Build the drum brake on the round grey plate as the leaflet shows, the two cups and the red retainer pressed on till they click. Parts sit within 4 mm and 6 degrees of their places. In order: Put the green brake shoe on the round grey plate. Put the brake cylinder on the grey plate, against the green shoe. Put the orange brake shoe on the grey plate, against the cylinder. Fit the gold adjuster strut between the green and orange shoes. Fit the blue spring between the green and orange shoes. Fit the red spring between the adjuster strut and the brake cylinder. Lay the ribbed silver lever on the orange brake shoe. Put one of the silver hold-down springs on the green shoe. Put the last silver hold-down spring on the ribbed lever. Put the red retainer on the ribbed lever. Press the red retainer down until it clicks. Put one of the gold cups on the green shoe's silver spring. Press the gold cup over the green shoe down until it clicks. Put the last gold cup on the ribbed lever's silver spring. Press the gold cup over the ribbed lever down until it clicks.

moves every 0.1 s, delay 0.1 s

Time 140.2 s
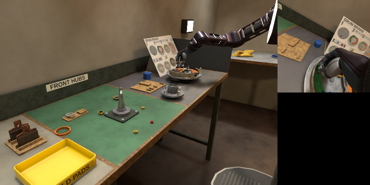C521 R566571557484598487435500576006t512530604i520549605m505548605r491536547l482535543e653533566

hold
R501506503502501499500
R502512507503502498500
R502515506
R501514501
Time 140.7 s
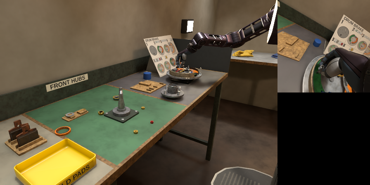C521 R566573558485598489436499577006t511530604i520548605m505548605r491536547l481535543e653534566

R500513499
R500513498
R500513498
R501512498
R500507499
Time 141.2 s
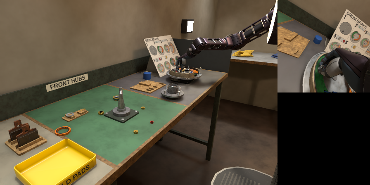C521 R566581559486598489437499577006t511530604i520548605m505548605r491536547l481535543e654536564

hold
hold
Rt501506498i500497499m500496498
Rt500502500i500499500m500499500
Rt500499500i500501500m500501500
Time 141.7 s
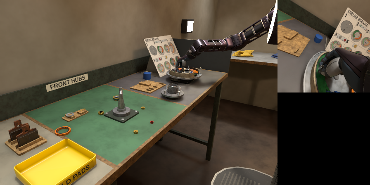C521 R566583559486598489437499577006t512530604i520548605m505548605r491536547l481535543e654537564

Rt500497500i500503500m500504500
Rt500496500i500505500m500505500
Rt500496500
Rr500500501l500500501
Rm500501500r500498505l501498504
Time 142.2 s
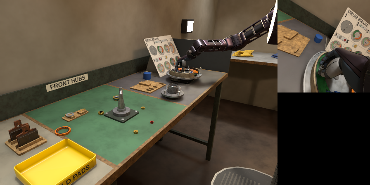C521 R566583559486598489437499577015t512525605i520553605m505553605r491536547l481535543e654537563

Rt501499500r500499504l501497504
Rl500499503
Rm501501500r500498503l500500501
Rr500498503l500500501
Rl501500501
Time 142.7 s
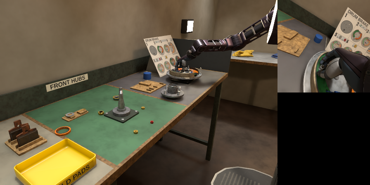C521 R566583559486598489437499577018t512524605i520554605m505555605r492533553l482533547e654537563

Rr500500502l500500501
R500496499l500500501
R500489499l500500501
R500482499r500501501l501500501
R500477499
R500477499l500500501e497489507
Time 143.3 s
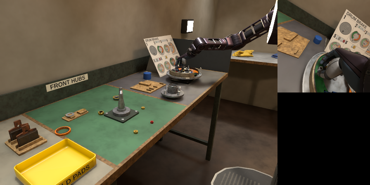C521 R566578559486598489437499577018t512524605i520554605m506555605r492533555l482533549e653535565

R500479498e496487508
R500484498e497488508
hold
R500497499
hold
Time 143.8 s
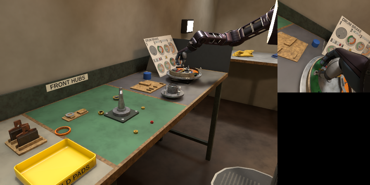C521 R566570559486598489437499577018t512524605i520554605m506555605r492534556l482533550e652531568

hold
Ri500501500
Rt500496501i500506502m499497498
Rt500486502i498517502m499487488
Rt500475500i497527500m499481472
Rt500471498i495527497m500485467
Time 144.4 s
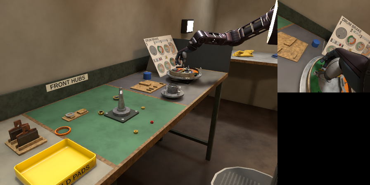C521 R566570559486598489437499577028t512516606i519566607m505546597r492534556l482533550e652531568

Rt501478497i495518496m500494474
Ri496508497m501500487
Rt500496499m501500495
Ri499501500m500501496
hold
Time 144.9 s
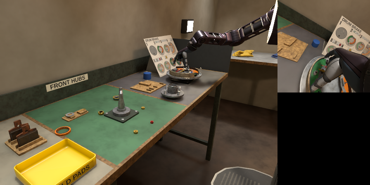C521 R566570559486598489437499577060t513490603i513589604m505536565r492534556l482533550e652531568

hold
R505490503503500503500t500505501i500491502m500500499e506492508
R511482511506500507500t500511501i500488501e516487517
R523484525510499514500t500514501i500487501e537492523
R533493535514498519500t500512500i500489500e557504520
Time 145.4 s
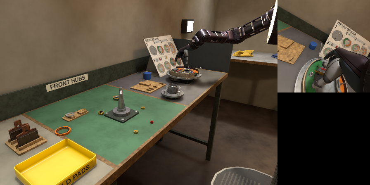C521 R570565565476597497437487577044t513500605i513577605m505536562r492534556l482533550e659528573

R540502543517498521500t500511500i500488500e567511513
R541508545518499519500t500512500i500488500e566510506
R539513546516499512500t500512500i500488500e556503504
R538515546515499505500t500510500i500495500e546495504
R538516547513499499500t500508500i500495500
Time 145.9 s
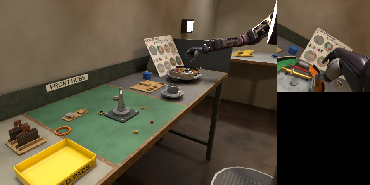C521 R589569589452585522443451566019t513517605i513561606m505536562r492534556l482533550e689530578

R537517547511500495500t500501499i500495499
R537517548510500493500t500505499i500489498m500500498r500500498l501500498
R536517547510500493500t500502500i500498500m500501500r500500499l501500500
R537518547509500489500t500506499i500497499m500500499r500500499l501500500e515487504
R536517547506501485500t499500501i499504501m500500501r500500501l500500501e508484506
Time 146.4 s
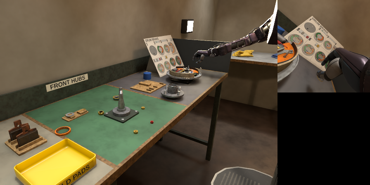C521 R609578614462585537436447556010t513523604i513554605m505537561r492534554l482533549e701525579

R534516548502502478500e498479510
R532517547498502472500t500498501e488476512
R530514545495502468500t500499500i500501500
R526511539494502469500
R519508529495502475500
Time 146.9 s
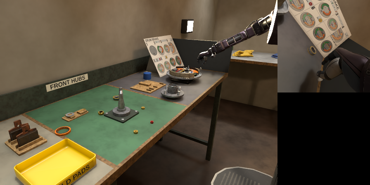C521 R625586636500594535421479558012t512522605i513557605m505536562r492534555l482533550e697516584

R512506519496501482500
R507503509498500489500
R504501503499500495500
hold
hold
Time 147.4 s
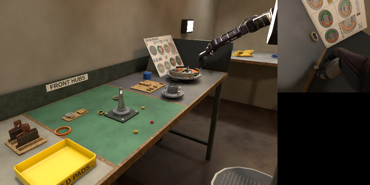C521 R631588644522593530420500560012t512522605i513557605m505536562r492534555l482533550e687511586

hold
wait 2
R498503501504500497500
R496508503507500495500
R494512505510500493500
R494512506510500492500
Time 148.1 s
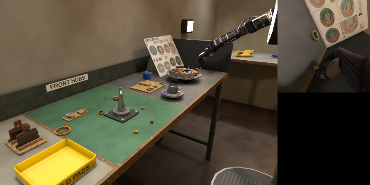C521 R630591645527590536420500560012t512522605i513557605m505536562r492534555l482533550e683514585

R496512506509500494500
R499510505506500496500
R502511504
R503510504
R503507502
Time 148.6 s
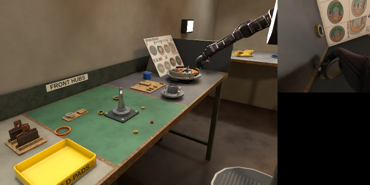C521 R629596648533583545420500560012t512522605i513557605m505536562r492534555l482533550e677520582

R501502500
hold
Rt500506500i500496500
hold
Rt500506500i500495500
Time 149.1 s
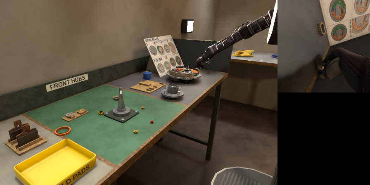C521 R630598649533583545420500560009t512524605i513555605m505536562r492534555l482533550e676521581

R500499499t500506500i500495500
Rt500505500i500495500
Rt500502499i500498499
Rt501506498i501494498m500500499r500500499
Rt501510497i501491497m500500497r500500497l500500498
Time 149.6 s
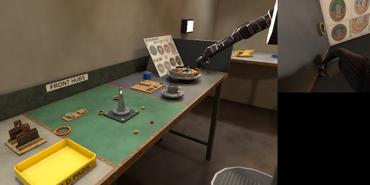C521 R630598649533583545420500560003t512528605i513551605m505536562r492534555l482533550e676521581

R500498499t501510497
R500495498m500500497l501500498
R500491498i501491497m500500497r500500498l501501498
R500489499r500500498
R501490499m500500497r500500498l500500498
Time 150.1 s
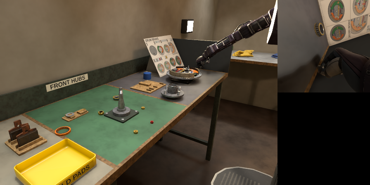C521 R629596649533583545420500560001t512530605i513551605m505537557r492534551l482534546e677519582

R500494499
R500497499m500500498r500500498l500500498
Rm500500498r500500498
hold
hold
R494493488500499500500t502509497m500501498r500501499l500501499e503493503
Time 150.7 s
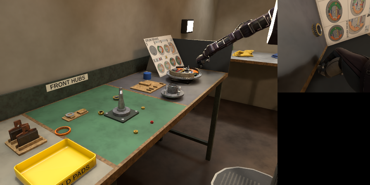C521 R629594649533583545420500559001t512530605i513551605m505537554r492534549l482534544e678518583

R486488477500498500500e507489504
R476483464500496500500e505488505
R471482456500496500500e502490503
R467479450500495500500t501509497r499501499e496491503
R465478448500495500500
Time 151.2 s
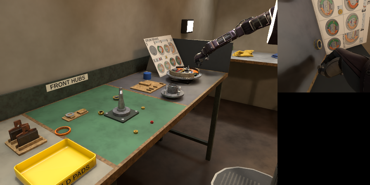C521 R619587634531583547417500555002t513530604i513550605m505538552r492534548l482535543e680514585

R465479448500495500500
R464479448500496500500
R464480447500496500500
R465480448500495500500e471497495
R466483449500495500500e470496494
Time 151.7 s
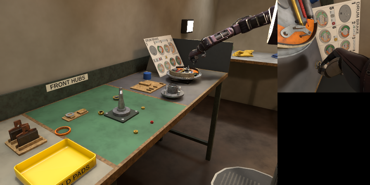C521 R601577608527583549412500548002t513530604i513550605m505538552r491535547l482535543e672512584

R470488453500496499500
R477496464500497499500
R484502476500497500500
R492504487
R497502493
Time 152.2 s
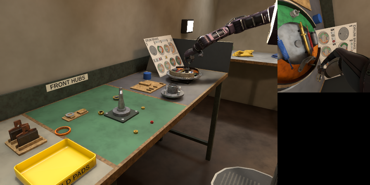C521 R588574590524583551409500542002t513530604i513550605m505538552r491535547l482535543e659513580

R499500497
hold
R500500499
hold
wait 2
R500503499500499500500
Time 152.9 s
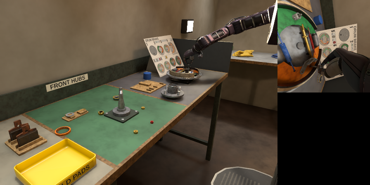C521 R588575589524583551409500542002t513530604i513550605m505538552r491535547l482535543e658514580

R500506499500498500500
R500509499
R500510499
R500510499
R500510498
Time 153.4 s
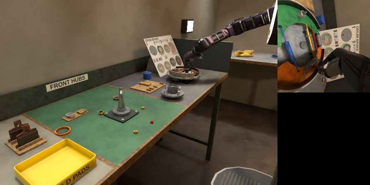C521 R588579589523583551409500541002t513530604i513550605m505538552r491535547l482535543e658516579

R500510498
R500509498
R500505499
hold
hold
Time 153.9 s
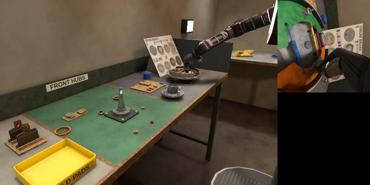C521 R588583589523583551409500541002t512530604i513550605m505538552r491535547l482535543e658518578

Rt501505499i501496499
Rt500499500i500499500
Rt500498500i500502500
Rt500496500i499504500
Ri500503500
Rt500497500m500500501r500500501l500500501
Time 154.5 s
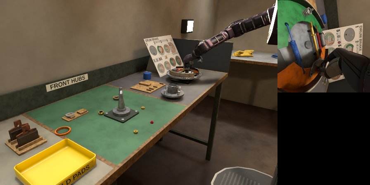C521 R588583589523583551409500541007t512526605i513553605m505538552r491535547l482535543e658518578

Rm500499504r500499503
Rl501498503
Rm500499506r500499506l500499503
Rm500500504l501498503
Rl501498503
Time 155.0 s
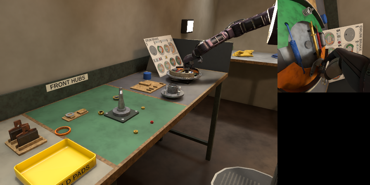C521 R588583589523583551409500541009t512524605i513554605m505537557r491534551l482534546e658518578

Rm500500502r500500502l501499502
Rm500500502
R500498498t501498500i500502500l500500501
R501491498499499502500m500500502l500500501
R501483497499498505500e508489507
R501481493497497513500
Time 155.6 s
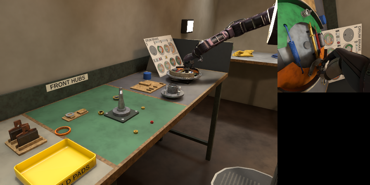C521 R588580589519584551408497539011t513522605i513556605m505536562r491534555l482532550e660516579

R501484486494495521500
R502486479491492529500
R502486474491490535500
R502487471490490539500
R501488470490490540500
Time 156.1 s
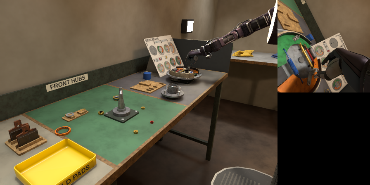C521 R587573580475588540413461531012t513522605i513556605m505536562r491534555l482532550e674518582

R500490472491490538500e531527489
R500493475492491535500e522527486
R500496481494492528500e514523487
R500500487496494521500
R500501493498497512500
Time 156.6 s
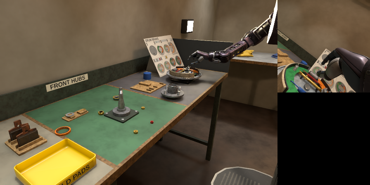C521 R585568568423561520445421528012t513522605i513556605m505536562r491534555l482532550e689533576

hold
hold
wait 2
B500501501
B502506506
R499499499 B504516516
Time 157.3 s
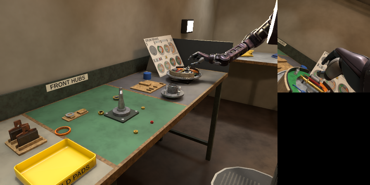C521 R585568567420558519448419529012t513522605i513556605m505536562r491534555l482532550e688534575

B507528529
B510540541
B512549550
B513557558
B514562564
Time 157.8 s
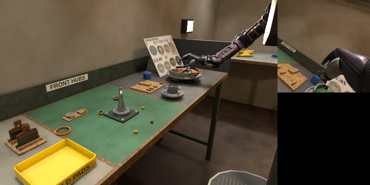C521 R558568541419558508445419521012t513522605i513556605m505536562r491534555l482532550e654534560

B514565567
B514565567
B514564565
B513559561
B512553554
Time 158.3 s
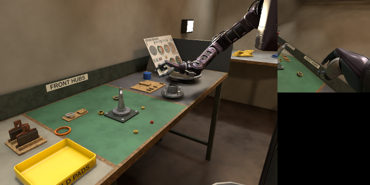C521 R522568491419558490442419509012t513522605i513556605m505536562r491534555l482532550e616534535

B510545546
B508535536
B506523525
B503511512
hold
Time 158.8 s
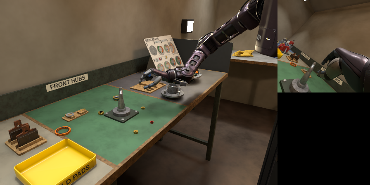C521 R504568451421558478441419499012t513522605i513556605m505536562r491534555l482532550e591534510

hold
hold
hold
hold
R501502494502500493500
